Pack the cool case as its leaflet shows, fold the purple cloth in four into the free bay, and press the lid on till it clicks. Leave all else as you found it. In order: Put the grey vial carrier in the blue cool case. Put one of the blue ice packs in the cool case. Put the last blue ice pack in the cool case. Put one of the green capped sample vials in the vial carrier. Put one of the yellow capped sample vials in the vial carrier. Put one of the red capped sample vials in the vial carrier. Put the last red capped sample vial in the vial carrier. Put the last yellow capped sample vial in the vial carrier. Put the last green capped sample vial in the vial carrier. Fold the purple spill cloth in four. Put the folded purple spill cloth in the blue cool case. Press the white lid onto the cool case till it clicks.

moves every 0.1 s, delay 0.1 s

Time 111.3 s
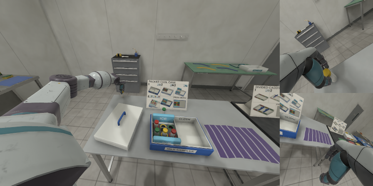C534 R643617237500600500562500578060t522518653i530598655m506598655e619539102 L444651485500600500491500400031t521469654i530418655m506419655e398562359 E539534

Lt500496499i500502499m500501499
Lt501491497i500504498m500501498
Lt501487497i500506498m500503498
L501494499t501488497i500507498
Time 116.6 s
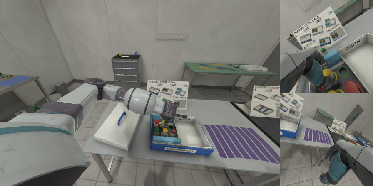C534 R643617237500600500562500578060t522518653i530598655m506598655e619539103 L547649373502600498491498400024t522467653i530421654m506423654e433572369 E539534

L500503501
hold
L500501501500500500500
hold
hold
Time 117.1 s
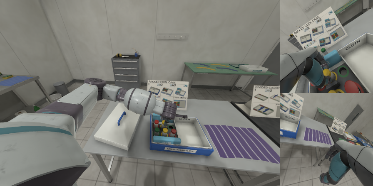C534 R643618237500600500562500578060t522518653i530598655m506598655e620539103 L547649373502600498491499400025t521467654i529421655m506423655e433572369 E539534

hold
Lt500492498i500504499m500501499
Lt500499500i500501500m500501500
Lt500501500i500499500m500499500
hold
Lt500500499i500499500m500498500
Lt500500499i500498500m500497500
Lt500503500i500496500m500493501
Lt500503500i500495500m500488501
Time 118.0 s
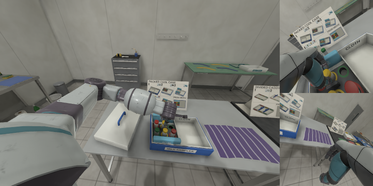C534 R643617237500600500562500578060t522518653i530598655m506598655e620539103 L547649373502600498491499400028t522470653i529420655m506423654e433572369 E539534

Lm500487501
Lt500499500m500486501
L500497503499500500500t500497500m500487502
L500487503m500488502
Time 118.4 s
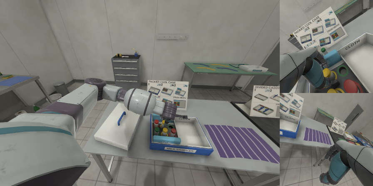C534 R643617237500600500562500578060t522518653i530598655m506598655e620539103 L547649373502600499491499400036t521473653i529415655m506418653e433572369 E539534

L501478508t500501500i500497500m500487502
L504474518499500500500t500506500i500493500m500485501
L506478530t500507500i500493500m500494500e501485503
L510484542500500501500m500502500e504487503
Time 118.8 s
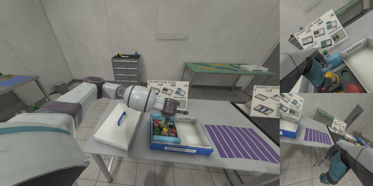C534 R643617237500600500562500578060t522518653i530598655m506598655e620539102 L547642375502600498491498400045t521472653i529411655m506403655e432569369 E539534

L512493549m500506500e508492503
L514498552e511496502
L513500551501500500500e512498502
L512499547502500500500e513498502
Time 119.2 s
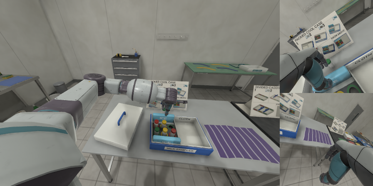C534 R643617237500600500562500578060t522518653i530598655m506598655e619539103 L552638394500600497491497400050t521477653i529407655m506406655e435565370 E539534

L509503539e512500501
L507507528
L505507518
L502507508
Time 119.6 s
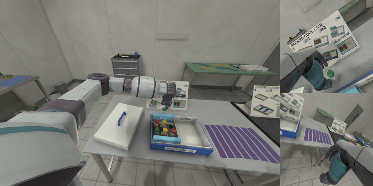C534 R643617237500600500562500578060t522518653i530598655m506598655e620539103 L556638410500600498492498400050t521477653i529407655m506406655e440565371 E539534

hold
hold
hold
hold
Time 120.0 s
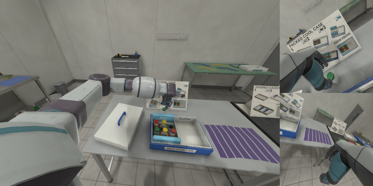C534 R643618237500600500562500578060t522518653i530598655m506598655e620539103 L556640413500600498491499400050t521477653i529407655m506406655e441566371 E539534

hold
L500507500501500501500
L499515500
L499521500
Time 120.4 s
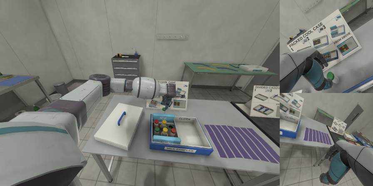C534 R643618237500600500562500578060t522518653i530598655m506598655e620539103 L556642413500600499491499400050t521477653i529407655m506406655e441566371 E539534

L499521501
L500519500
L500516500e501504500
L500510500
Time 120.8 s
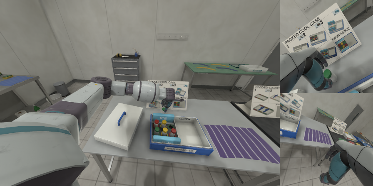C534 R643618237500600500562500578060t522518653i530598655m506598655e620539103 L556650413499600499491499400050t521477653i529407655m506406655e442570370 E539534

hold
L500499500
hold
hold
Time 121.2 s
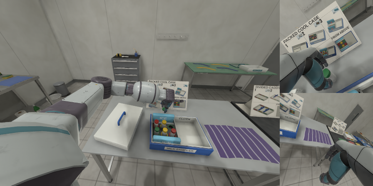C534 R643617236500600500562500578060t522518653i530598655m506598655e619539102 L556651412499600500491500400050t521477653i529407655m506406655e442570370 E539534

hold
Lt500498500i500502500m500502500
Lt500495500i500505500m500506500
Lt500495500i500505500
Lt500495500i500505500m500506500
Lt500496500i501505500m500506500
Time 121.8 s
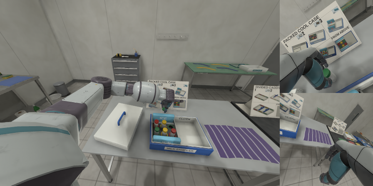C534 R643617236500600500562500578060t522518653i530598655m506598655e619539102 L556651412499600500491500400042t522473653i529411655m506411655e442570370 E539534

Lt500496500i501505500m500506500
Lt500496500i500506500m500506500
Lt500495500i500505500m500506500
Lt500495500i500506500m500506500
